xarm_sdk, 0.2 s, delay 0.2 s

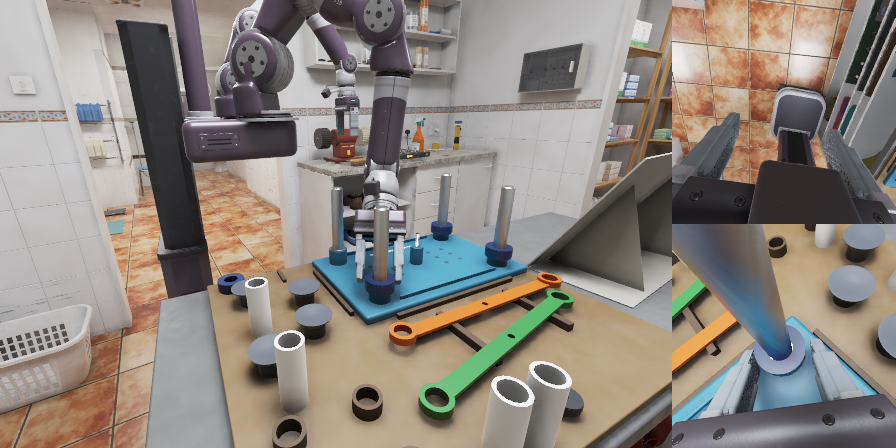R 171 -460 920, -38 -58 -72, -84 55 1, 57. L 439 180 1136, 0 0 -100, 0 -100 0, 94. Base. Camera -108 -884 1192, 40 86 -32, 90 -43 -2
right.set_servo_cartesian([171.1, -459.5, 920.4, 179.5, -44.2, -122.7])
right.set_gripper_position(512)
left.set_servo_cartesian([439.4, 180.2, 1136.3, -180.0, 0.2, 0.0])
left.set_gripper_position(850)
base.move(0.0, 0.0, 0.0)

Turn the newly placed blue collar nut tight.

right.set_servo_cartesian([153.1, -483.6, 920.2, 179.5, -44.1, -122.8])
right.set_gripper_position(508)
left.set_servo_cartesian([438.7, 179.8, 1136.6, -180.0, 0.1, 0.0])
base.move(0.0, 0.2, 0.0)
